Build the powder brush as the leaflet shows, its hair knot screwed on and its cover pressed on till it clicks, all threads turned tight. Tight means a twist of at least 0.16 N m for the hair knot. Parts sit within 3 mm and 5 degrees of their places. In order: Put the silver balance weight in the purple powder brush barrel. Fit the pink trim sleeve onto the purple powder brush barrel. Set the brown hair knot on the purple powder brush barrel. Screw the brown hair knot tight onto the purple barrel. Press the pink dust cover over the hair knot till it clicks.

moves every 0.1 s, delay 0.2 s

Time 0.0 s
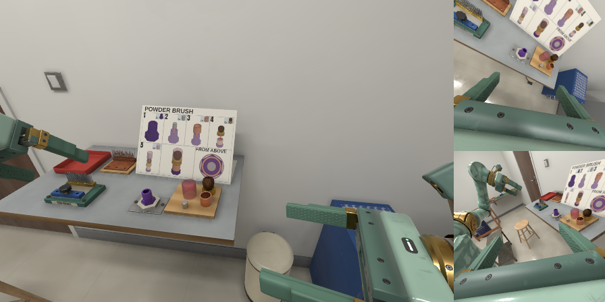C528 R513550286412522543546515588110e608589240 L421547323524575562594467502110e367560262

hold
B502497500
B507489500
B513478501
L504499500 B518469501
R503500500 L503499500 B523461501
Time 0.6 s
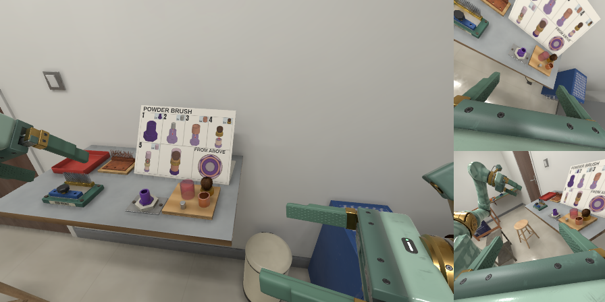C528 R514550286412522543546514588110e608589239 L421548323525574562594467502110e366560262

B525458501
B526456501
B526457501
B523462500
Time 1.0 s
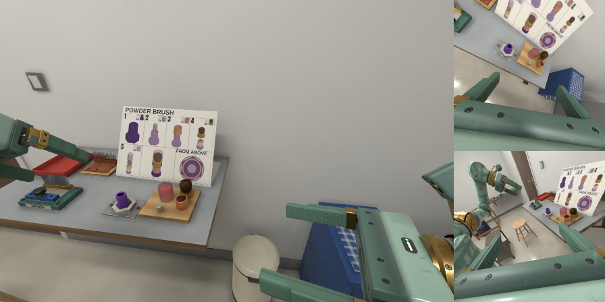C528 R513550286412522543546515588110e608589240 L421548323524574562594467502110e367560262

B518469500
B513478500
B507489501
hold
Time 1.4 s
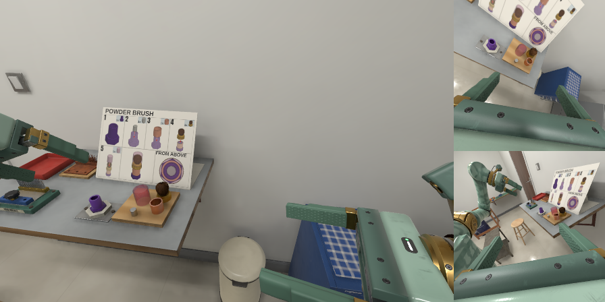C528 R513550286412521542546515588110e607589240 L421547323524575562595467502110e366560262

hold
hold
hold
hold
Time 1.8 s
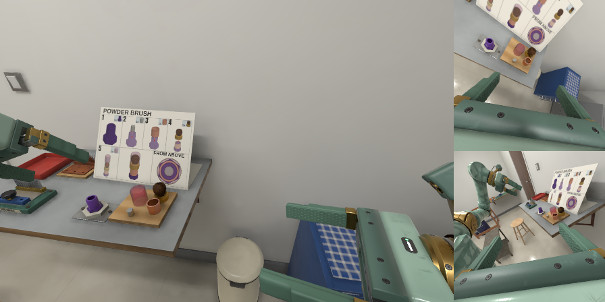C528 R513550286412522543546515588110e608589240 L421548323524575562594467502110e367560262

hold
L499501500500500500460
L500509506502502502460
L500520513504505503460
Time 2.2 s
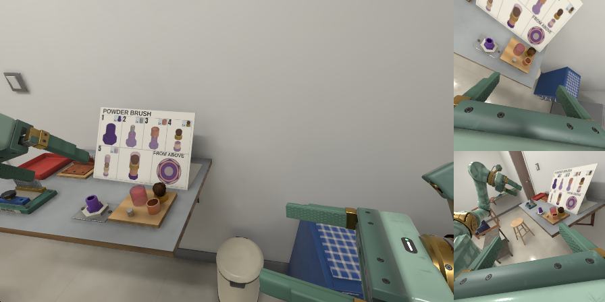C528 R513550286412522543546515588110e608589240 L421548323524575562594467502099e367560262

L500529519505507504469
L499533521506508505500
L499536523507508506500
L500536523507508506500
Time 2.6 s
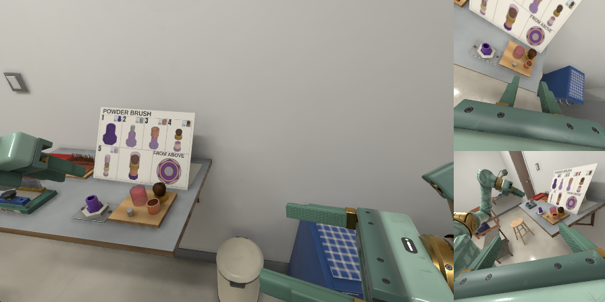C528 R513550286412522543546515588110e608589240 L421557329526572564596472493039e367565259

L500536523507508506500
L499537523507509505500
L499536523507509505500
L500537523507508506500
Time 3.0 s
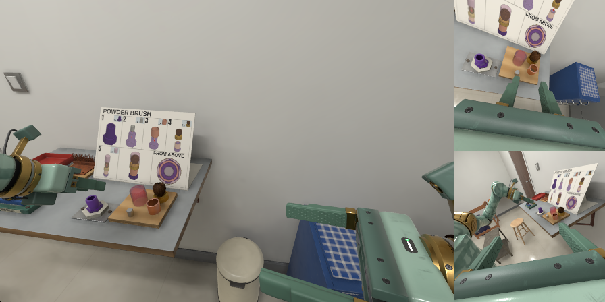C528 R513550286412522543546515588110e608589240 L421573340528568568596482479039e369574254

L500537523507508506500
L500536523507508505500
L500535521507508505500
L500533517506507504500
